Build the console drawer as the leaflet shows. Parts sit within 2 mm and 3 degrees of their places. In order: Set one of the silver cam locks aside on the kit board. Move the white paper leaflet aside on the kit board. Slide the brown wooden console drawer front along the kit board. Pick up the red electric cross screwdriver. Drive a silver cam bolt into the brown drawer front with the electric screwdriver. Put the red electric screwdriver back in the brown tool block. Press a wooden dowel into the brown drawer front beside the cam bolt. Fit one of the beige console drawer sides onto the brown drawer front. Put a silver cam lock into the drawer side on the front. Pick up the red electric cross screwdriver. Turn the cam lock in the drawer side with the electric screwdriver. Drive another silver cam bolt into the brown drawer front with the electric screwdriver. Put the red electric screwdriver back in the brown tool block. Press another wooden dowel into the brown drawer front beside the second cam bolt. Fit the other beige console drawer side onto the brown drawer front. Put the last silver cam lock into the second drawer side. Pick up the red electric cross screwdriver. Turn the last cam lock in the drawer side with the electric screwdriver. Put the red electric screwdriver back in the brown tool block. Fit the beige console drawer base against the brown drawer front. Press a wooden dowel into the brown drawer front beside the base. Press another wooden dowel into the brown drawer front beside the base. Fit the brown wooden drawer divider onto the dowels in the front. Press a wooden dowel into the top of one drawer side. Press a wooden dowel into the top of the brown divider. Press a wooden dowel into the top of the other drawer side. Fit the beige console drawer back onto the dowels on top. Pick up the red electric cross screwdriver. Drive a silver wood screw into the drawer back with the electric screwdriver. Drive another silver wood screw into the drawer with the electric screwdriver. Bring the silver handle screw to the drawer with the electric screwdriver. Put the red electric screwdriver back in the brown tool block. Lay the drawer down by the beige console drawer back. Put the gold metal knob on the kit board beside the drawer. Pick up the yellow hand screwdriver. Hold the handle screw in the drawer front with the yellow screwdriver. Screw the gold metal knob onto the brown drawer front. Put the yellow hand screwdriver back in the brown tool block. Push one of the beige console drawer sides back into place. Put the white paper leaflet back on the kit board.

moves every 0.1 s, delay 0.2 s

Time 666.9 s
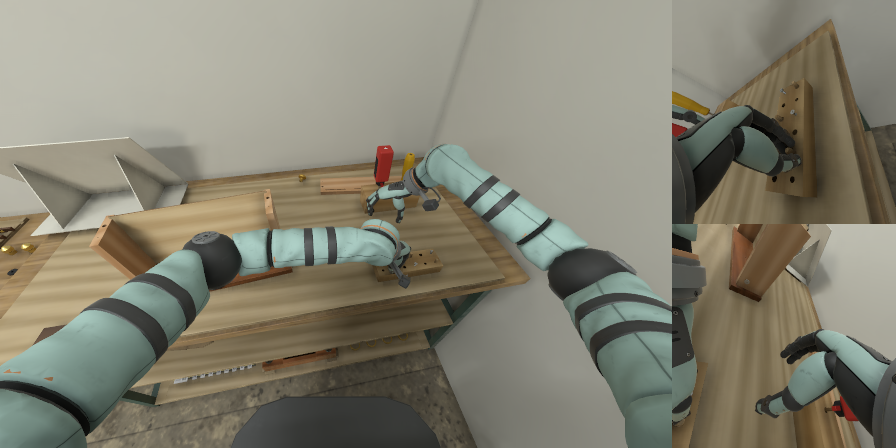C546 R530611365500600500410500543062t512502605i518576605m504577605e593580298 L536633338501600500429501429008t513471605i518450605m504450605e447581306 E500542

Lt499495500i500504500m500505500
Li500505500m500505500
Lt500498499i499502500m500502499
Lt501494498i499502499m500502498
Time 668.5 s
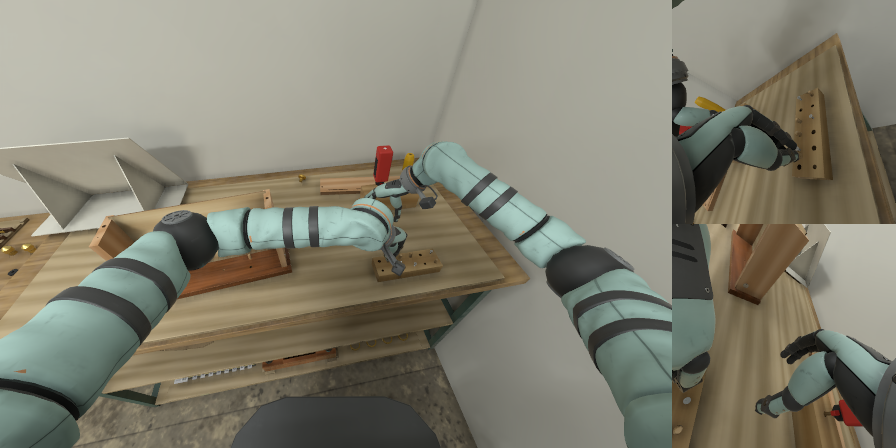C546 R525608363501600498410502543062t512502605i518576605m504577605e590577300 L525617335501600501429501429000t513466605i518454606m503455606e433572310 E500542

R453483487496500498500 L448490484
R452494487495500498500 L449490485
R454509488495501499500 L448491487
R457523488496501500500 L447492489
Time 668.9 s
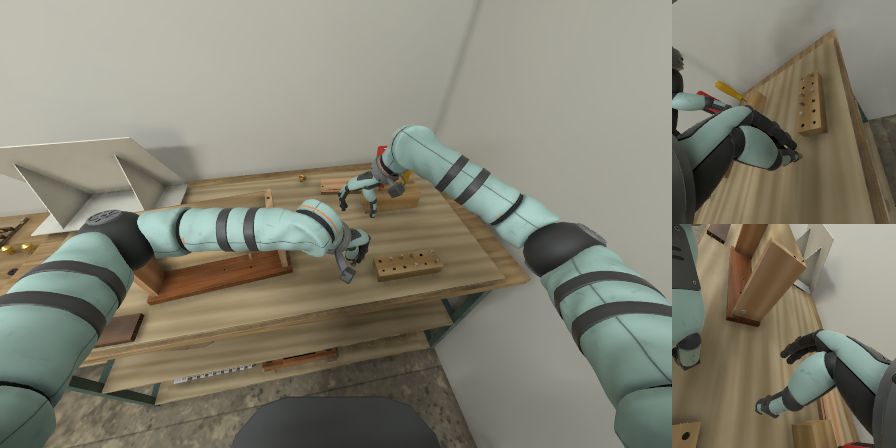C546 R509602359503600492410506543062t512502605i518576605m504577605e583573305 L506612329501600501429502429000t513466605i518454606m503455606e417569307 E500542

R462533489497501500500 L446494492
R468538491497500499500 L446495494500500500500
R472539492497500499500 L446496496
R475535492498501500500 L447498498
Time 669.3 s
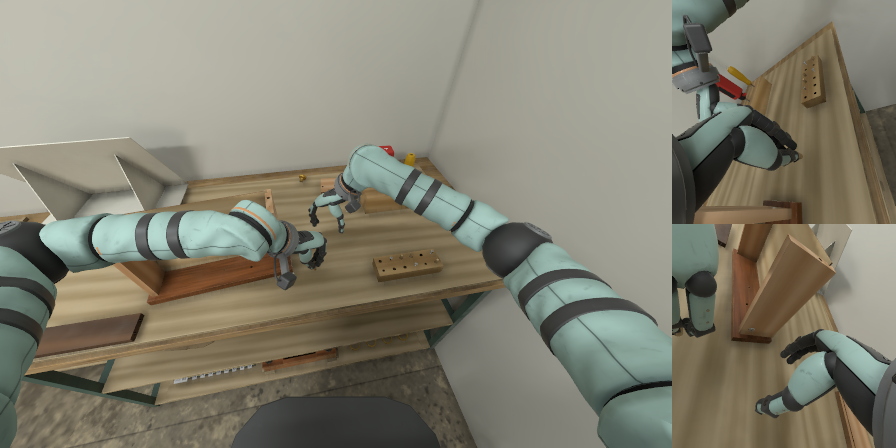C546 R491613355504599485411510544062t512502605i518576605m504577605e569576308 L483610325501600501429502429000t513466605i518454606m503455606e395565297 E500542

R481527493499500500500 L447499500
R488518495499500500500 L447498501
R495508497 L448500503501500500500
L450502506
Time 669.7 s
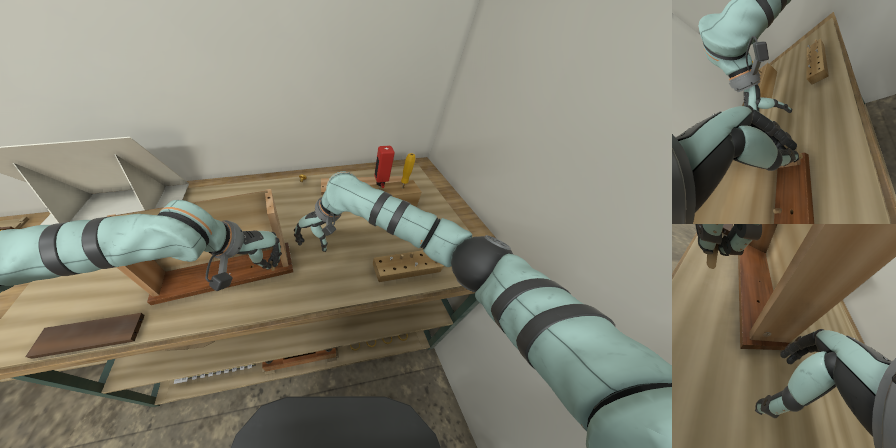C546 R481628352505598481411513543062t512502605i518576605m504577605e558583306 L459609325502600501429502429000t513466605i518454606m503455606e377558280 E500542

L456509514
L467516522
R501499500 L488523530501500501500
L508527532
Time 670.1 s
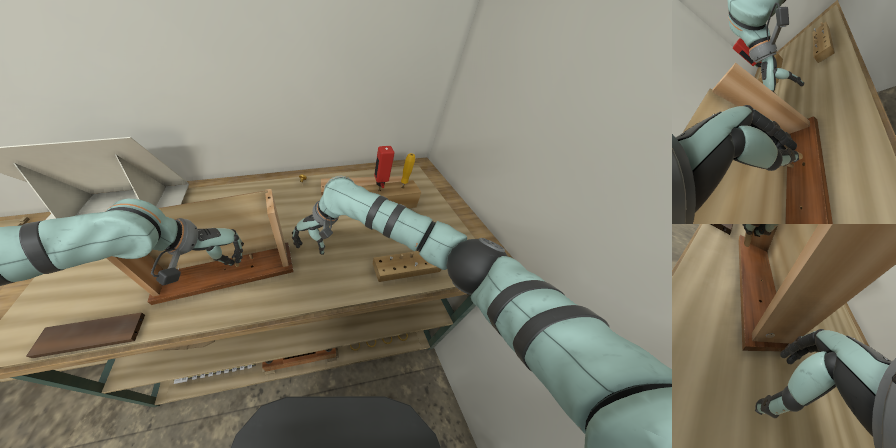C546 R480629352505598481411513543062t512502605i518576605m504577605e557584306 L438612330502600502429503429000t513466605i518454606m503455606e369551265 E500542

L512526523
L508522510
L505512501
L502503499
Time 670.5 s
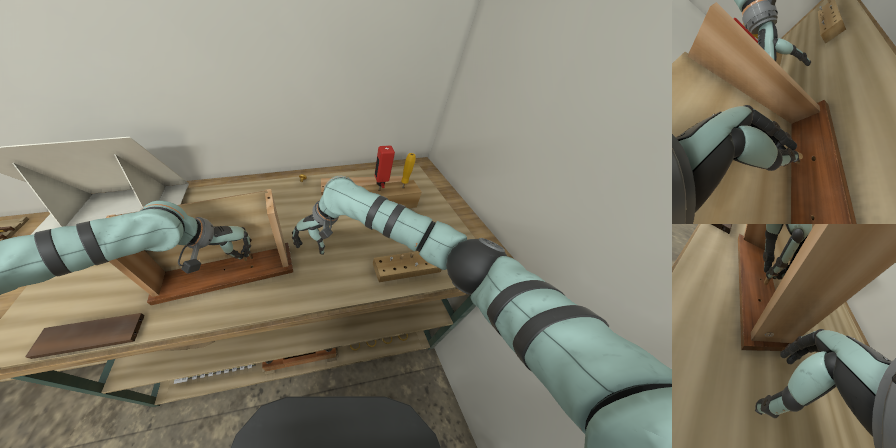C547 R480629352505598481411513543062t512502605i518576605m504577605e556584305 L439624341502600502429503429000t513466605i518454606m503455606e373560272 E500542

hold
L502498499
L502498499
hold
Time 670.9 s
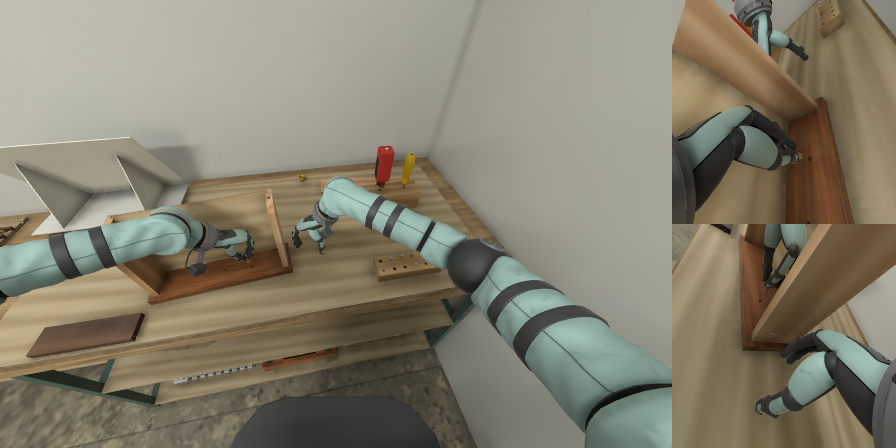C546 R480629352505598481411513543062t512502605i518576605m504577605e557584306 L439626342502600503429503429000t513466605i518454606m503455606e374563274 E500542

hold
R502498498 L502498498
R503498499 L503498499
hold
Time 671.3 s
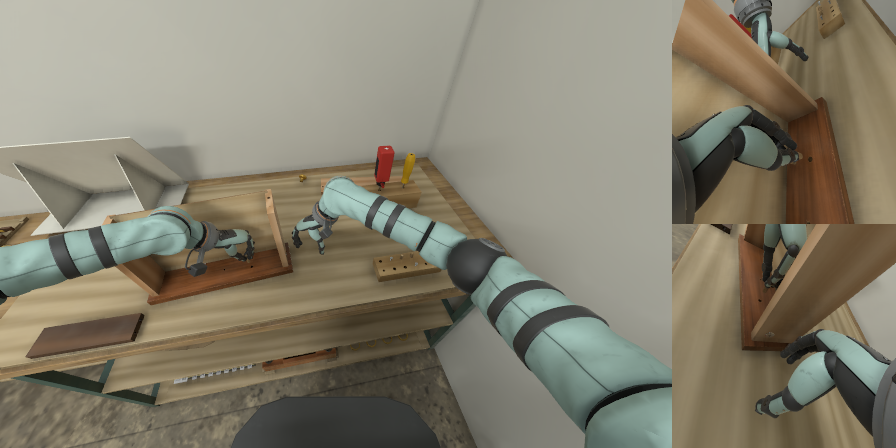C546 R480629352505598481411513543062t512502605i518576605m504577605e557584306 L440626342502600503429503429000t513466605i518454606m503455606e374563273 E500542

L501498499
hold
hold
L501504498
L501509498
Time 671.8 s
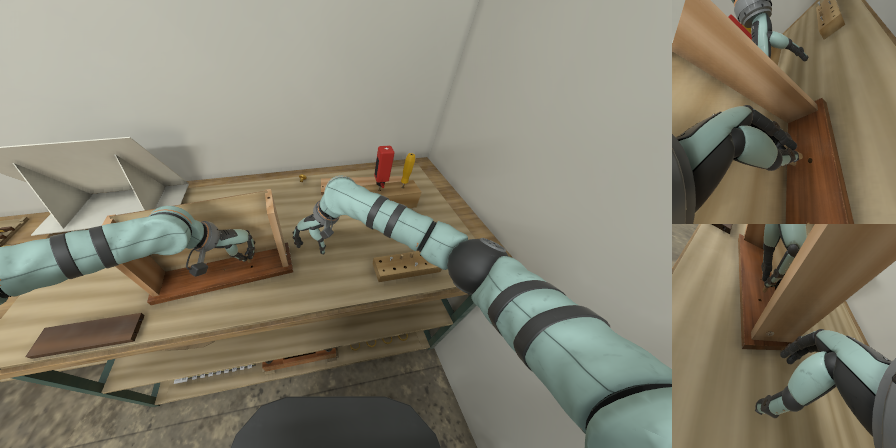C546 R480629352505598481411513543062t512502605i518576605m504577605e557584306 L440626342502600503429503429000t513466605i518454606m503455606e374563274 E500542

L501509499
L501507499
L501505499
L501503499
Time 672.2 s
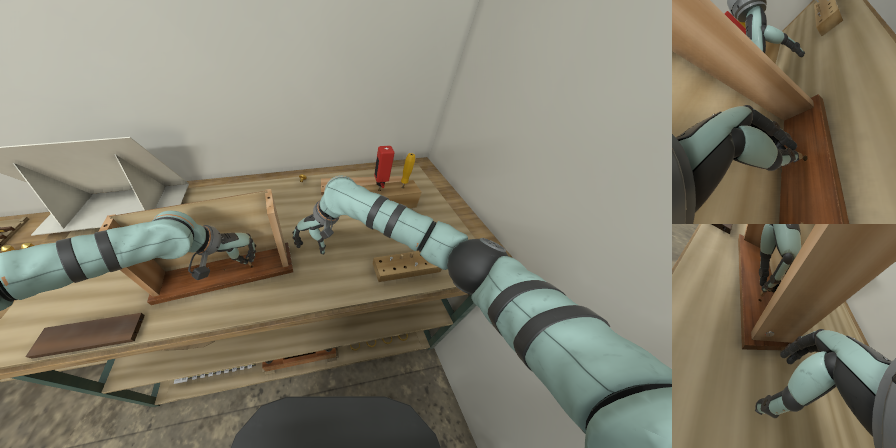C546 R480629352505598481411513543062t512502605i518576605m504577605e557584306 L440630342502600503429503429000t513466605i518454606m503455606e374565274 E500542

L501502499
L501501499
L501501499
hold
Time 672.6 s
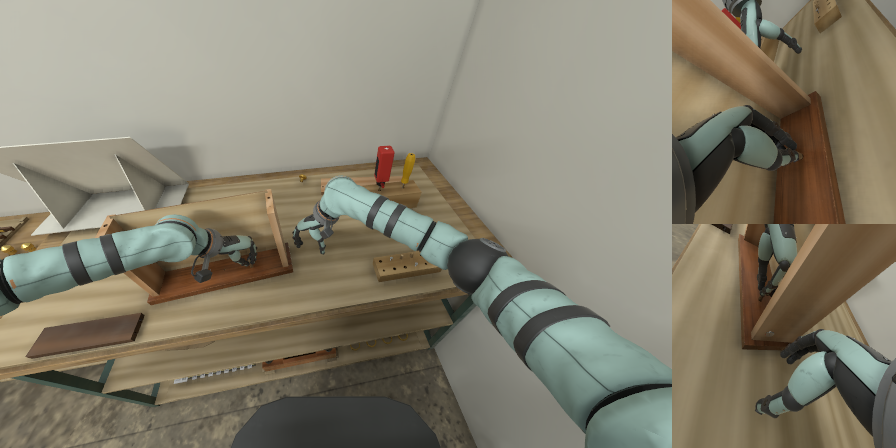C546 R480629352505598481411513543062t512502605i518576605m504577605e557584306 L440632342502600503429503429000t513466605i518454606m503455606e374566274 E500542

L501500498
L501500498
hold
hold
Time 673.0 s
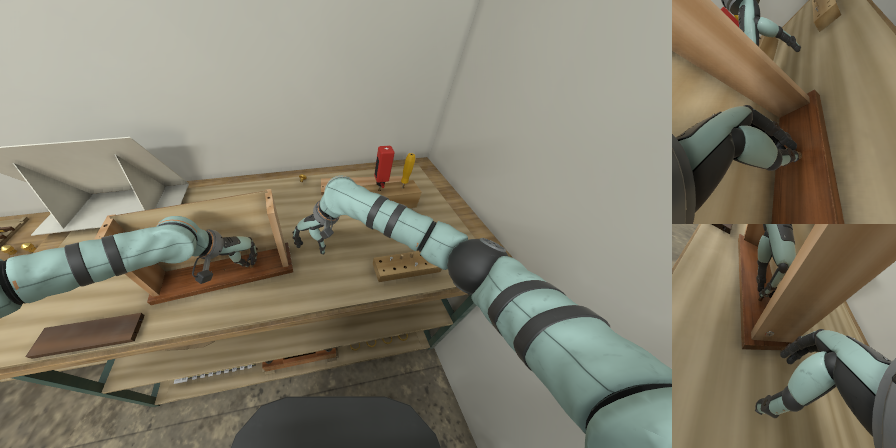C546 R480629352505598481411513543062t512502605i518576605m504577605e557584306 L440633342502600503429503429000t513466604i518454606m503455606e374567274 E500542

Lt500497499i499502499m500502499
Lt500502500i500498500m500498499
L501499499t500508500i500493500m500493499
Lt500509500i500492500m500492499
Lt500508500i500493500m500492500
Lt500504500m500496500
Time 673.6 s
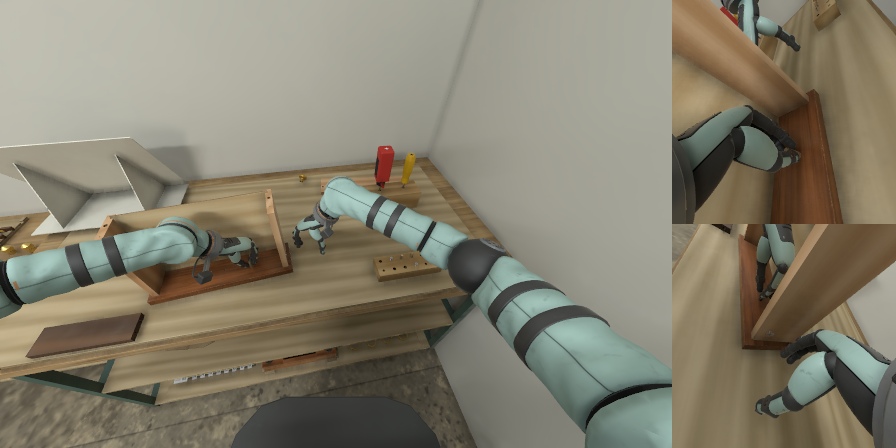C546 R480629352505598481411513543062t512502605i518576605m504577605e557584306 L440633342502600503429503429006t513470604i518451605m503451605e375567274 E500542

Li500499500
hold
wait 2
L501491499
L502485500
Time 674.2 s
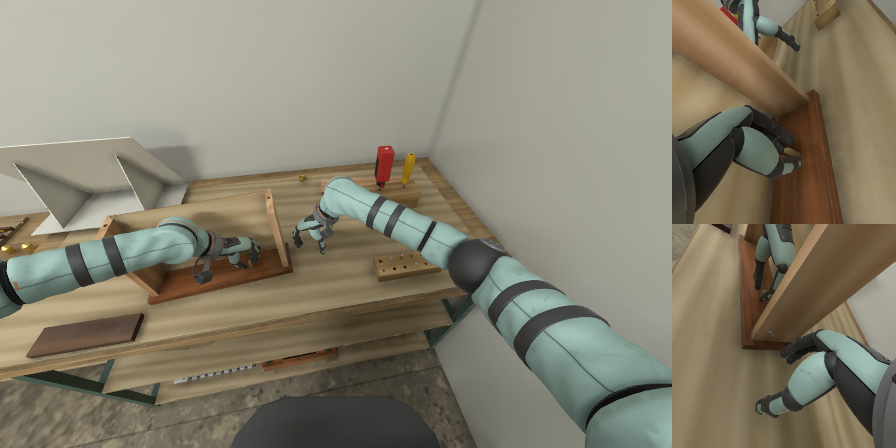C546 R480629352505598481411513543062t512502605i518576605m504577605e557584306 L440633342502600503429503429017t513475604i518446605m503445605e375567274 E500542

R501498498 L505488504499500501500
L508495508497500501500
L508500508
L505502504
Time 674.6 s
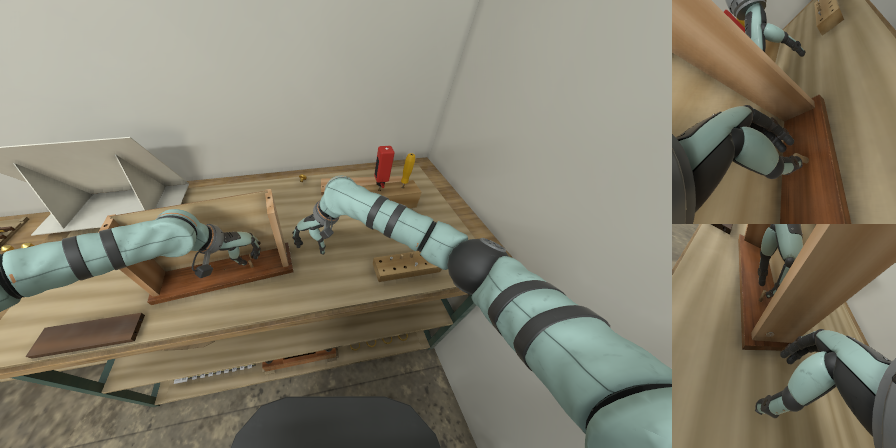C546 R480629352505598481411513544062t512502605i518576605m504577605e557584306 L441629344501600501429501429017t513475604i518446605m503445605e376565277 E500542

L502501500
hold
hold
hold
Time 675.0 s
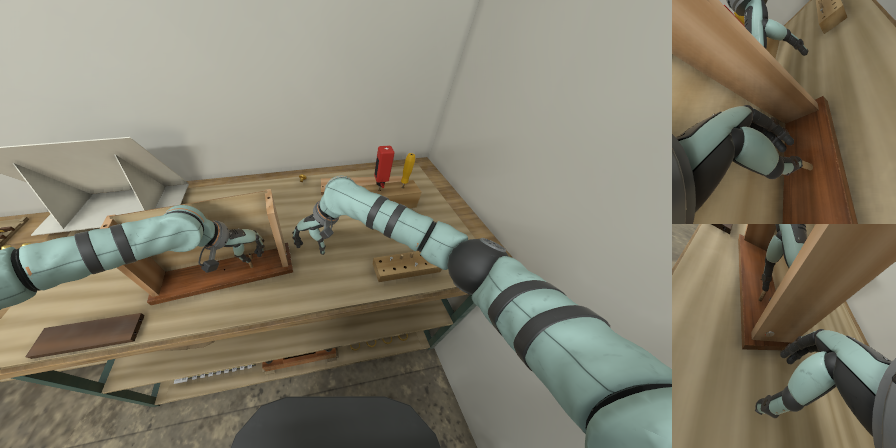C546 R480629352505598481411513544062t512502605i518576605m504577605e557584306 L442630345501600500429501429017t513475604i518446605m503445605e377566278 E500542

hold
L501502499
L501505499
L501506499
L501507499
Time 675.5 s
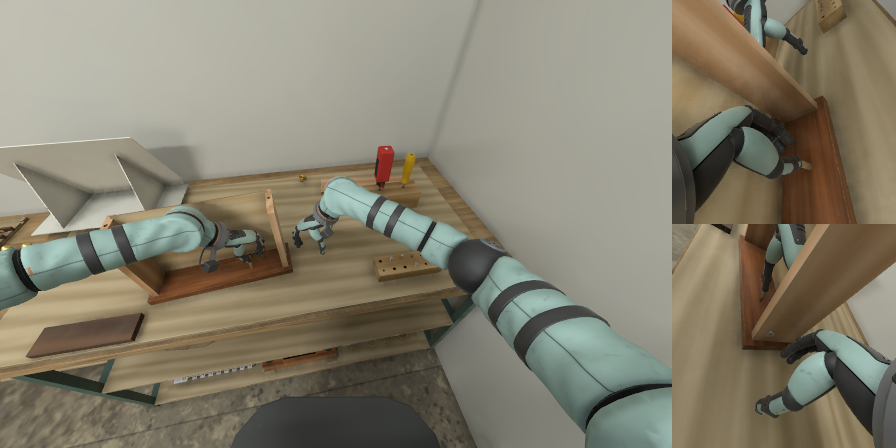C546 R480629352505598481411513543062t512502605i518576605m504577605e557584306 L442631345501600500429501429017t513475604i518446605m503445605e377566278 E500542

L501507499
L500507500
L500508500t501501501
L501508499
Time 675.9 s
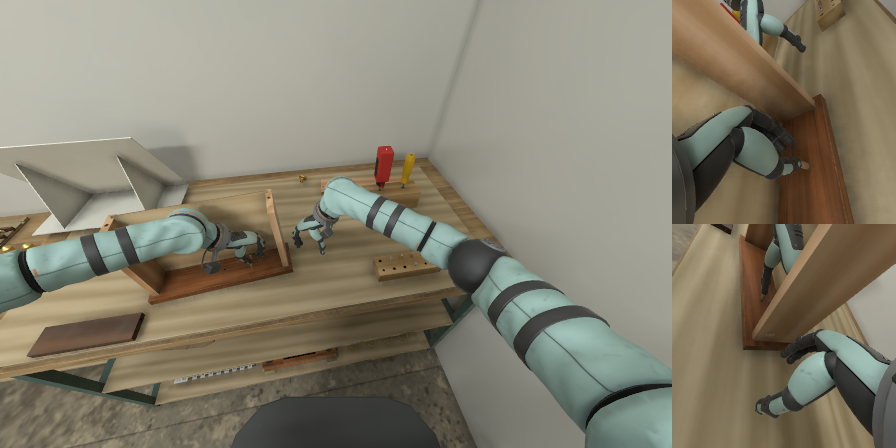C546 R480629352505598481411513543062t512502605i518576605m504577605e557584307 L442632346500600500429501429017t512475604i518446605m503445605e377568279 E500542

L501508499500500500500
L500509499
L500510500
hold
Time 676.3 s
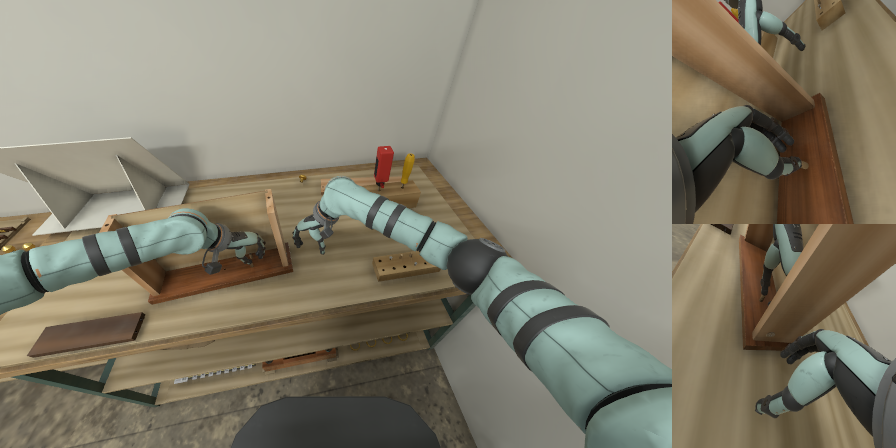C546 R480629352505598481411513544062t512502605i518576605m504577605e556584307 L442633346500600500429500429017t512475604i518446605m503445605e377568279 E500542

Lt501501501
hold
Lt502501501
L500510499
R502498500 L500508499
R513495498501500500500 L500497499
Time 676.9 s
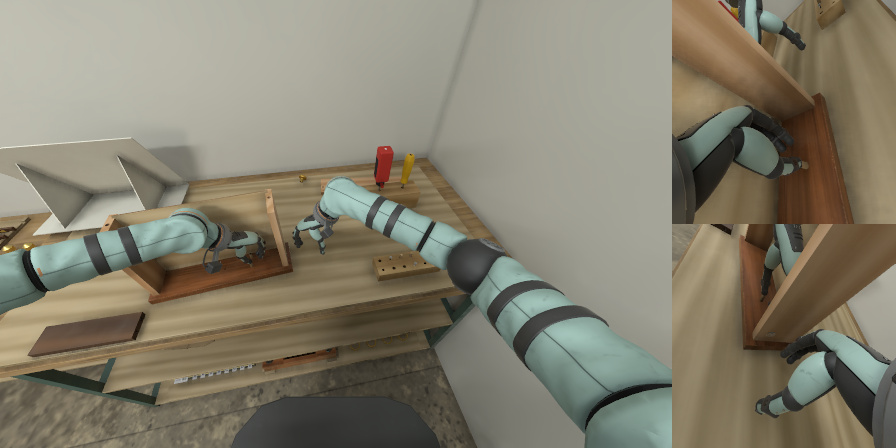C546 R480629353505598481411513544062t512502605i518576605m504577605e556584307 L442633346500600500429500429017t512476604i518446605m503445605e377568280 E500542

R525490494503500501500 L500484498500498499500t502505501i500497500m500497500
R537485490504499502500 L499473494501493499500t501512500i500491500m500492500
R546482486505499502500 L498469488501487500500t499514499i500486500m500487500
R549481485505499501500 L496474484500484500500t499516499i500483500m500483500
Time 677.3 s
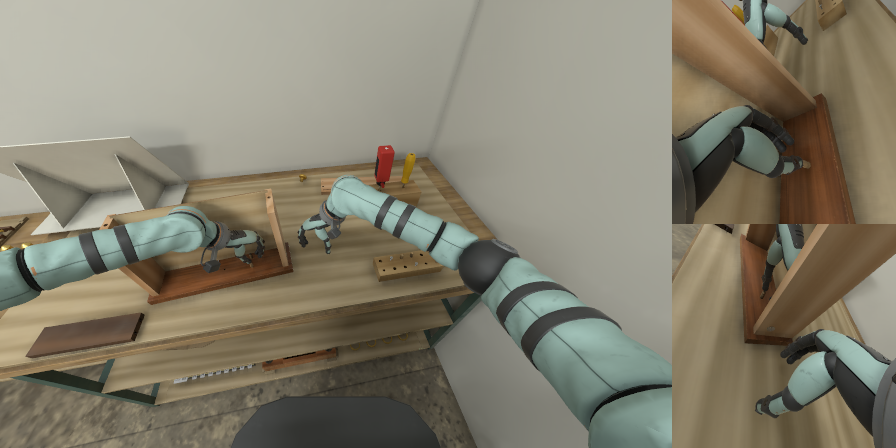C547 R486627351505599484411512544062t512502605i518576605m504577605e564584305 L442630345500600499430500428019t514476605i518445605m503445605e377566278 E500542

R548482486504499501500 L495481485500483500500t499517500i500482500m500482500
R548483488504499501500 L494485486500482500500t499517500i500483500m500483500
R548483489504499501500 L494486487500481500500
R545483489504499501500e539495477 L494486487500481500500
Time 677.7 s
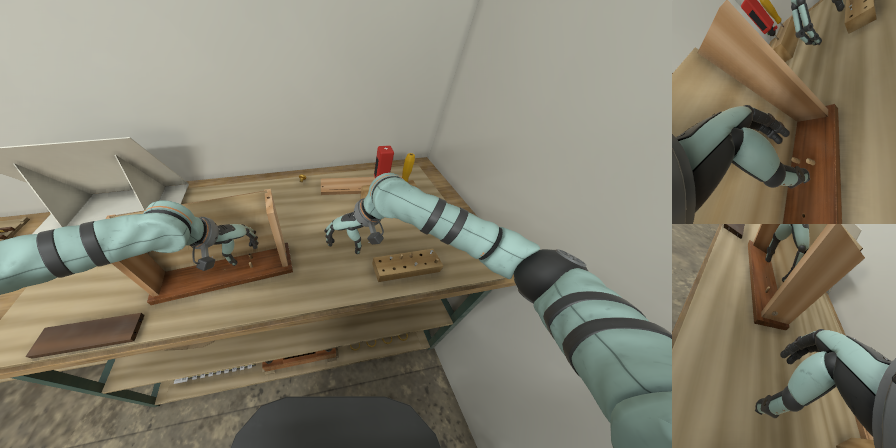C546 R505620346502600492410506543062t512502605i518576605m504577605e586584300 L440620340500600500448500415054t513494605i518427606m503427605e372560273 E500542

R541484489503500501500 L495485486500482500500
R533488491502500501500 L495485486500482500500
R522491493502499501500 L495486486500482500500
R511495497 L495488488499485500500
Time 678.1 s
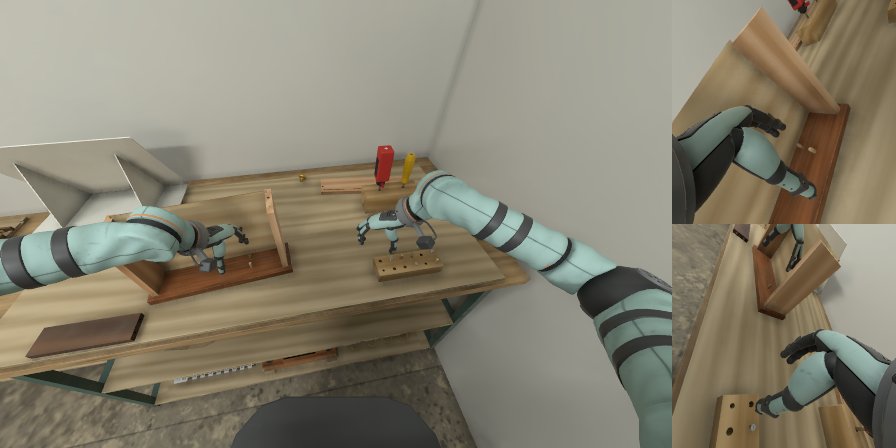C546 R525613341501600498410501543062t512502605i518576605m504577605e603581290 L437614334500600501474501403077t512506605i518416606m503416605e370556269 E500542

L496490491499488500500
R500499500 L498494495500493500500
L499498498
hold
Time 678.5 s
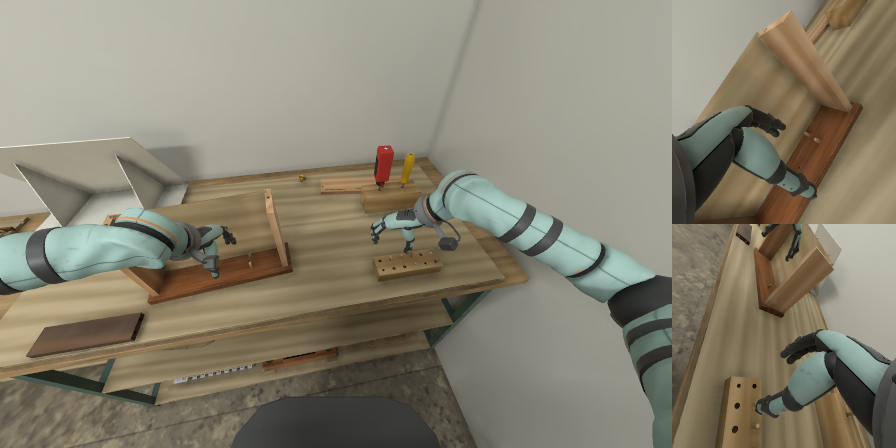C546 R531611340500600500409500542062t512502605i518576605m504577605e608580286 L435609329500600500497500400077t512506605i518416606m503416605e370553268 E500542

hold
hold
hold
hold
L500499499
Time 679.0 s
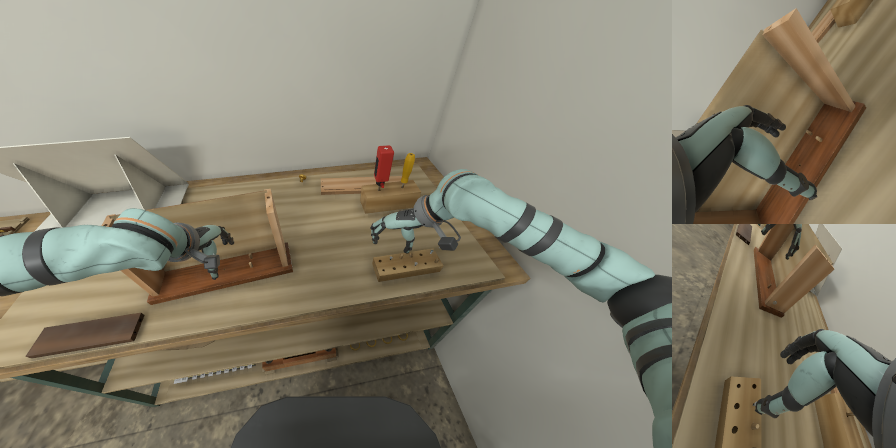C546 R531611340500600500409500542062t512502605i518576605m504577605e608579286 L435609329500600501499501400077t512506605i518416606m503416605e370553268 E500542

R500499499
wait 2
B498503501
B494510505
B487521510
B480531514
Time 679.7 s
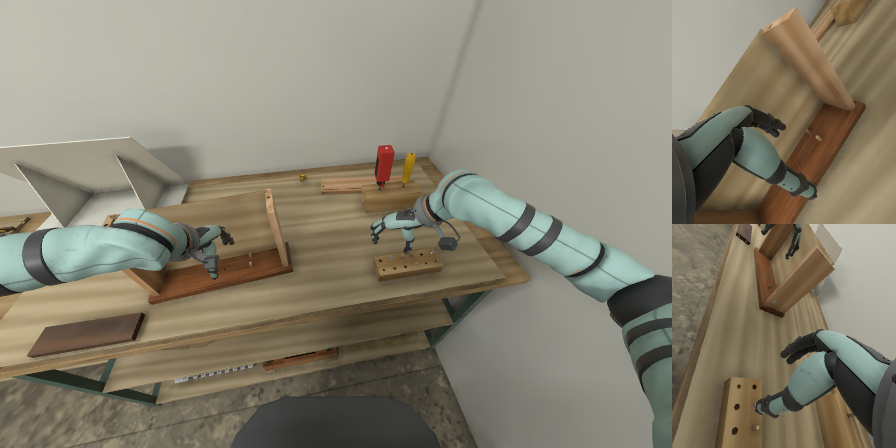C547 R530612340499600500409500542062t512502605i518576605m504577605e606579285 L434609328500600500499500400077t512506605i518416606m503416605e368553267 E500542

B475540518
B471546522
B467551524
B466553524
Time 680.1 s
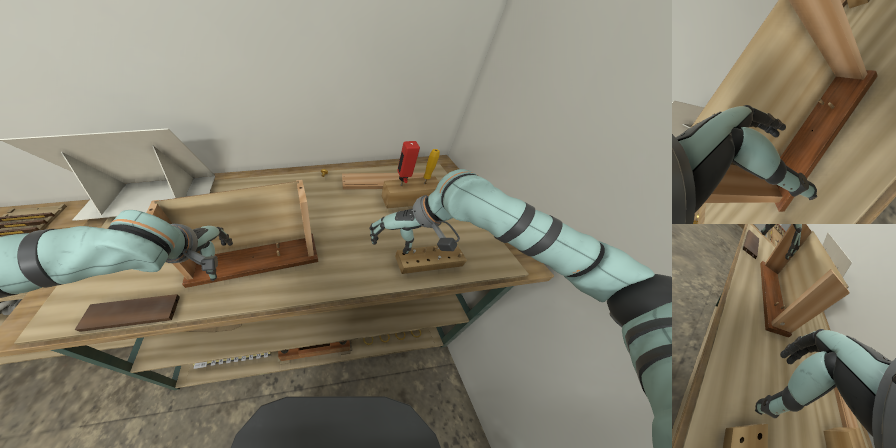C547 R530611339500600500409500542062t512502605i518576605m504577605e610579286 L434608328500600501499501400077t512506605i518416606m503416605e371552269 E500542

B467552524
B469548523
B472543521
B477536517
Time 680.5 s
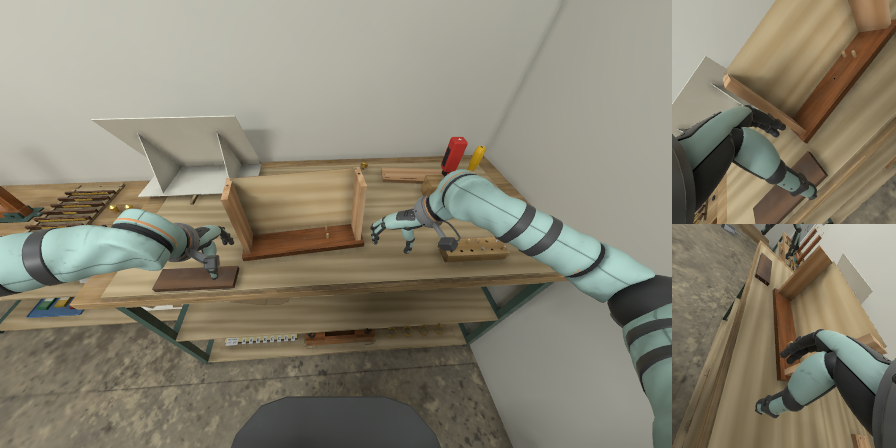C546 R531611340500600500409500542062t512502605i518576605m504577605e609579287 L435609329501600501499501400077t512506605i518416606m503416605e371553268 E500542

B483528513
B489517508
B496507503
hold
